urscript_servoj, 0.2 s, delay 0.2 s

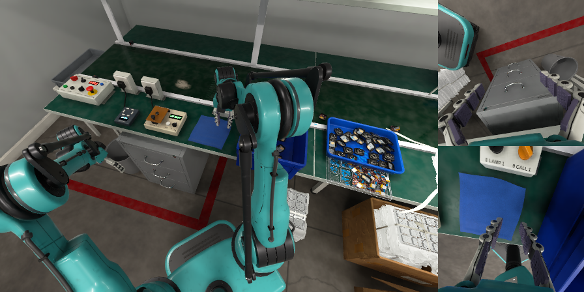R joints 17 27 126 0 90 30, 535 -333 839, 0 0 -100, -73 -69 0, 40. L joints 5 46 134 4 89 -55, 627 210 738, 2 -8 -100, 77 64 -3, 116. Torso joints 30. Camera 37 -34 1524, 48 -26 -84, -48 -88 0
servoj([0.2996, 0.4790, 2.2066, 0.0030, 1.5727, 0.5165]) # right
rq_move(167) # right
servoj([0.0866, 0.8068, 2.3336, 0.0773, 1.5545, -0.9645]) # left
rq_move(0) # left
set_torso([0.030])

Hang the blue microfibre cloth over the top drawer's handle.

servoj([0.2984, 0.5034, 2.2437, 0.0028, 1.5732, 0.5175]) # right
servoj([0.1007, 0.8588, 2.3437, 0.0833, 1.5580, -1.0801]) # left
